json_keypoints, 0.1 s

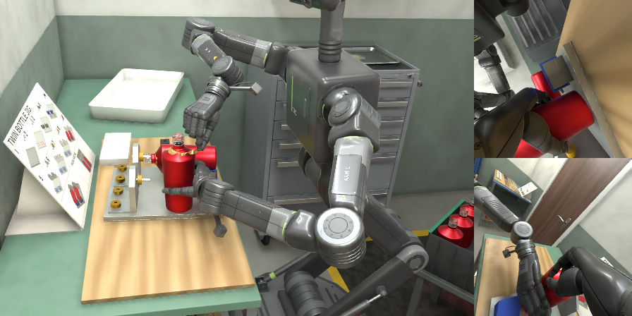R 384 92 213, 20 24 -95, 62 72 31, 0, tips 15 40 124, 16 54 125, 6 44 71, -10 41 63, -21 40 56. L 444 81 97, 73 -62 -29, 66 75 3, 70, tips 15 0 125, 21 -85 126, 4 -84 126, -13 -84 122, -27 -100 105. Base. Camera 554 1194 762, -21 -86 -46, -98 21 5
{"right": {"points": [360.9, 63.0, 327.4, 378.1, 84.9, 210.3, 390.6, 99.2, 216.5], "thumb": [14.9, 40.1, 124.0], "index": [16.4, 54.1, 124.5], "middle": [6.2, 43.7, 70.7], "ring": [-9.6, 40.6, 62.6], "little": [-21.1, 39.9, 56.5]}, "left": {"points": [356.9, 155.4, 131.7, 473.8, 114.5, 98.7, 414.7, 46.8, 95.6], "thumb": [14.6, 0.4, 124.7], "index": [21.1, -84.8, 125.7], "middle": [4.1, -84.1, 125.7], "ring": [-12.7, -84.3, 122.0], "little": [-27.1, -99.5, 104.9]}, "base": [0.0, 0.0, 0.000]}

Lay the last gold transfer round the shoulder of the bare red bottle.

{"right": {"points": [362.3, 55.0, 326.3, 380.6, 80.2, 210.0, 392.2, 95.4, 216.9], "thumb": [15.1, 41.2, 123.7], "index": [15.8, 53.8, 124.9], "middle": [6.2, 43.6, 71.0], "ring": [-9.6, 40.6, 62.5], "little": [-20.9, 40.0, 56.5]}, "left": {"points": [357.1, 155.3, 132.0, 469.0, 109.0, 98.5, 419.7, 52.5, 95.9], "thumb": [14.1, -40.6, 121.7], "index": [20.7, -62.6, 123.3], "middle": [4.0, -70.2, 123.2], "ring": [-11.5, -76.3, 120.6], "little": [-27.5, -100.5, 104.9]}}
